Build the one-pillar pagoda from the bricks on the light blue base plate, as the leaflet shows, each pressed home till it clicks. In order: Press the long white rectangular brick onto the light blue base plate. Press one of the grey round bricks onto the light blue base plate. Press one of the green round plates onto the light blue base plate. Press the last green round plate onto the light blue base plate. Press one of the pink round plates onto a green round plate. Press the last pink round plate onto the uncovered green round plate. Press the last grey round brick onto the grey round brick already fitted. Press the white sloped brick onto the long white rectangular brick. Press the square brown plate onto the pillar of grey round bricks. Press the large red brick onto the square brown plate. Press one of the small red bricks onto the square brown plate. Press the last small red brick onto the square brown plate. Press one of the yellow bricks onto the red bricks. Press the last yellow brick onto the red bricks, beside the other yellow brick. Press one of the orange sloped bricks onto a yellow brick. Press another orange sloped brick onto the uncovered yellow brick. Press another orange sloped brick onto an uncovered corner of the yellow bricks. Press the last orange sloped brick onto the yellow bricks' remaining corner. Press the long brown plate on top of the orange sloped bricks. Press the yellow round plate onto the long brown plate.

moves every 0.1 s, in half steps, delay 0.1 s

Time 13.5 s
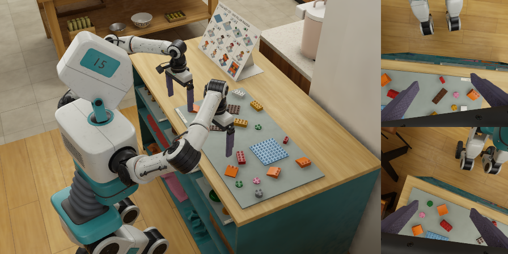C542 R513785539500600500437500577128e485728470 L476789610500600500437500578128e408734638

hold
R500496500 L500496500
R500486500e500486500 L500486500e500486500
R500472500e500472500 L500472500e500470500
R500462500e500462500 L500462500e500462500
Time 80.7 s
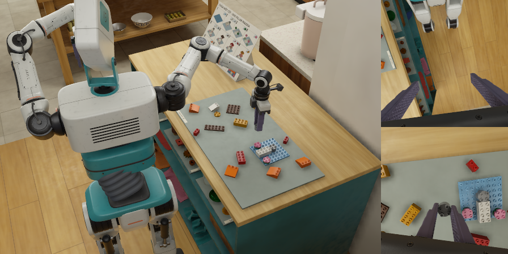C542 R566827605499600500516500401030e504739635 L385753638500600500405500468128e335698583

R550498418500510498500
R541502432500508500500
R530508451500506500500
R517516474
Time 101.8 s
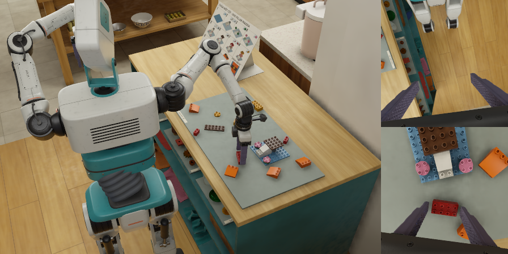C542 R541838574500600500509500400077e508739634 L385753638500600500405500468128e335698583

R500508500
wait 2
R500500500500500500460
R500500502500500500460
R500500502500500500460
R500500500
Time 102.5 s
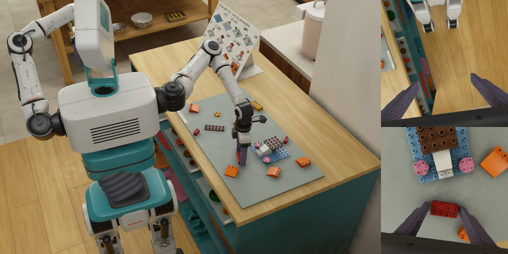C542 R542839574500600500509500400077e508740633 L385753638500600500405500468128e335698583

R500500500500500500460
R500500500500500500490
R500496500500500500490
R500480500500500500490
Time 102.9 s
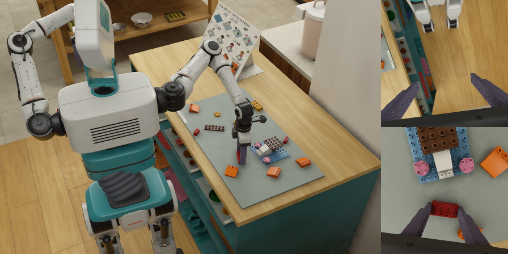C542 R542839574500600500509500400062e508740633 L385753638500600500405500468128e335698583

R502460502
R515440505500496500500
R533432511500492500500
R559448520500484500500
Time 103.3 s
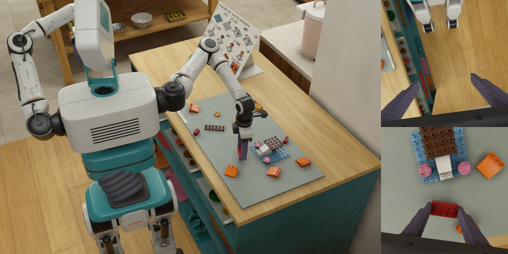C542 R543830574500600500510500401062e506738635 L385753638500600500405500468128e335698583

R584470529500478500500
R595484533500476500500
R597488533500474500500
R593490532502474500500
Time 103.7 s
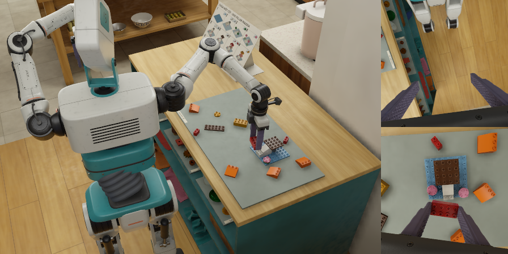C542 R562822581499600499528500404062e511738632 L385753638500600500405500468128e335698583

R586492531502478498500
R571498526502482498500
R551504518502486498500
R526514509
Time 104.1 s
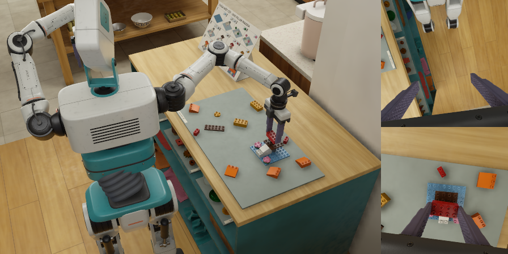C542 R580821587499600500543500410062e519739627 L385753638500600500405500468128e335698583

R509522504e502512500
hold
R500504500
hold
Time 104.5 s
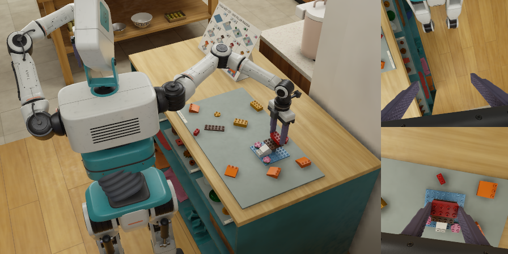C542 R582824588500600500544500410062e519741626 L385753638500600500405500468128e335698583

hold
R500506500
R500512500500498500500
R500516500
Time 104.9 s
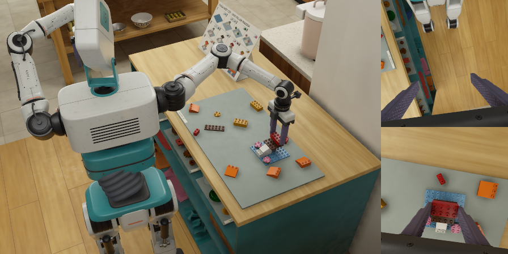C542 R582825588500600500544500410062e520741626 L385753638500600500405500468128e335698583

R500516498
R500522500
R500528500
R498528500
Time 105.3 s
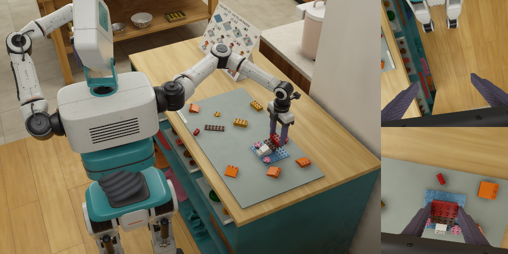C542 R582826588501600500545500411062e520741626 L385753638500600500405500468128e335698583

hold
hold
R500512500
R500502500500500500511
R500500500
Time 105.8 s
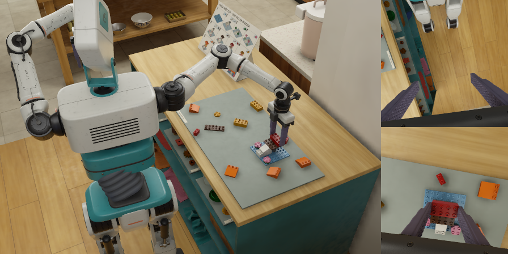C542 R582826588500600500545500411062e520741626 L385754638500600500405500468128e335698583

hold
hold
hold
hold
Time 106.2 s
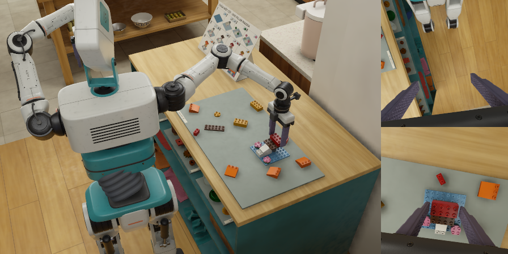C542 R582826588501600500545500411073e520741626 L385753638500600500405500468128e335698583

R500496500
R498480500
R496466501
R498474500500500502500e500478498
Re505468493
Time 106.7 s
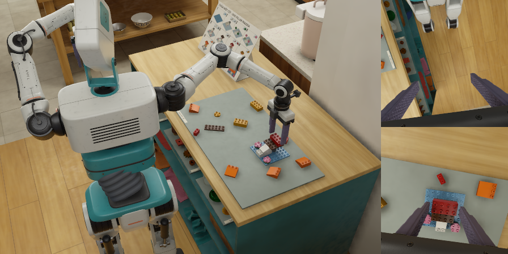C542 R581821588501600500545500411073e519738627 L385753638500600500405500468128e335698583

Re506466491
Re506462489
Re504462489
R486490509500496500460e488464501
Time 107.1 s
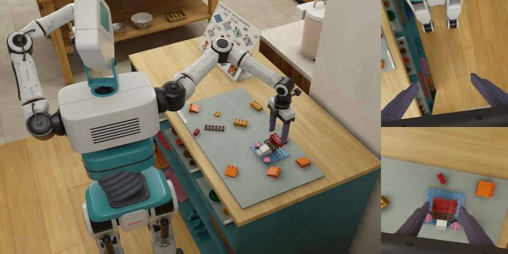C542 R582821588500600501545501411073e520730624 L385753638500600500405500468128e335698583

R463476526500490500460
R439478541500484500460
R425498551498480500500
R417514552498480500473
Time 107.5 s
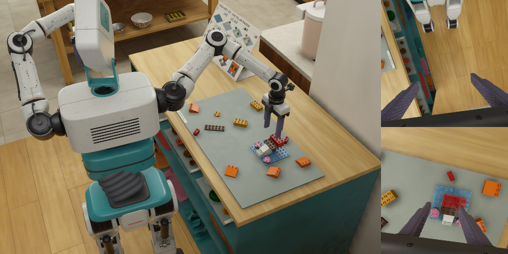C542 R572817595500600500553500415046e508724631 L385753638500600500405500468128e335698583

R414520549500480502500
R411520543500480502500
R408518540500480500500
R405518534500480500500
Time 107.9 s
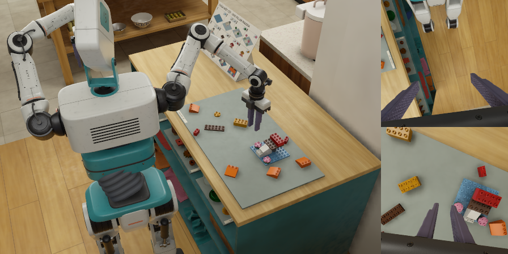C542 R555821604500600500564500423030e494721635 L385753638500600500405500468128e335698583

R404518530500482502500
R403516525500484502500
R402516521500484502500
R401514517500484502500
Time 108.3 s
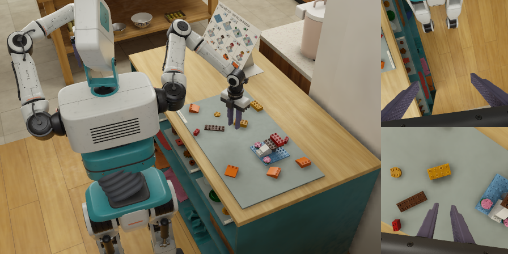C542 R531826611501600500576500434030e470717637 L385753638500600500405500468128e335698583

R401514515500486502500
R402514512500486502500
R408514511498486500500
R418512509498488500500
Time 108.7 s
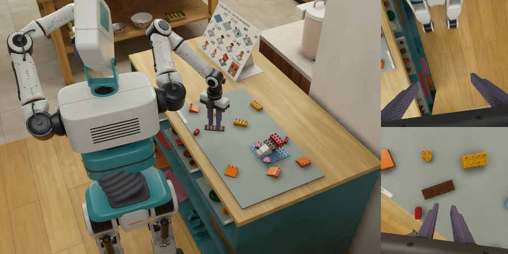C542 R509829615501600500583500444030e449716633 L385753638500600500405500468128e335698583

R430510507500490502500
R448508505500492502500e462488477
R464504505e482480481
R478502505500498502500e494484489
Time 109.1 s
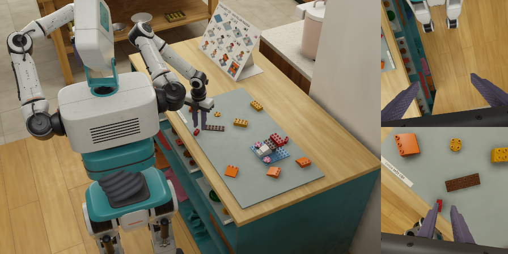C542 R495831616501600500586499450030e438714627 L385753638500600500405500468128e335698583

hold
R498500500
hold
hold
R500514500
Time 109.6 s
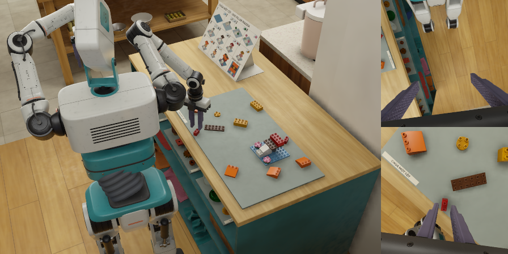C542 R493831616500600500587500450030e438713626 L385753638500600500405500468128e335698583

R500526500
R500530500
R500526500500498500500
R500520500
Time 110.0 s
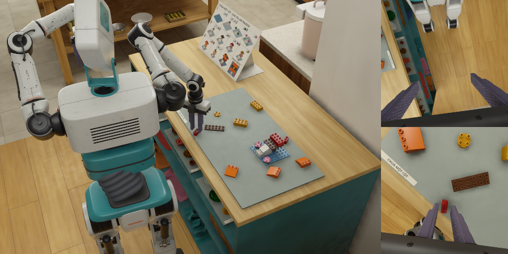C542 R493836616500600500587500450030e439719630 L385753638500600500405500468128e335698583

R500514500
R500508500
hold
hold
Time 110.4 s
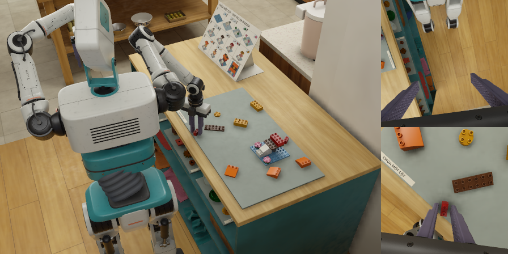C542 R493839616500600500587500451030e439721631 L385753638500600500405500468128e335698583

R500500500500500500470
hold
hold
hold
hold
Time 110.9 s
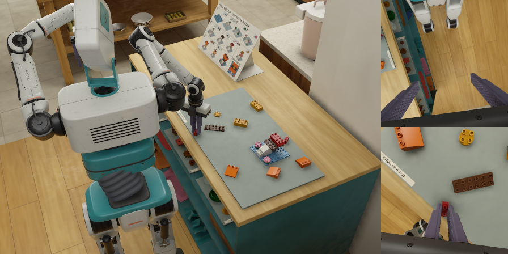C542 R493839616500600500587500451014e439721631 L385753638500600500405500468128e335698583

hold
R502496500
R510484500500502500500
R522470499500504500500e524472499
R550468494500508500500
R578474492500512500500
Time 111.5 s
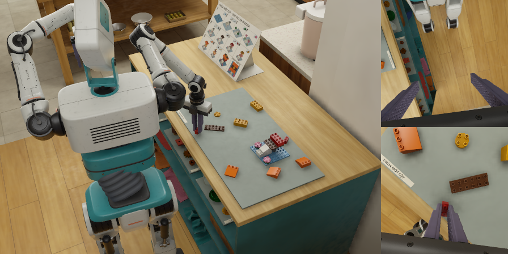C542 R497834616500600500586500449014e445716631 L385753638500600500405500468128e335698583

R594480490500516500500
R599482487500518500500
R601482485500518498500
R601482483500518498500e592504509
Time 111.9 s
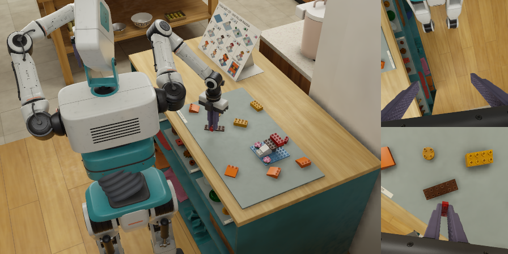C542 R515830614499600500580501440014e460717636 L385753638500600500405500468128e335698583

R600480479500518498500e591504503
R599480477500518498500
R598480471500520498500
R595478466500520500500
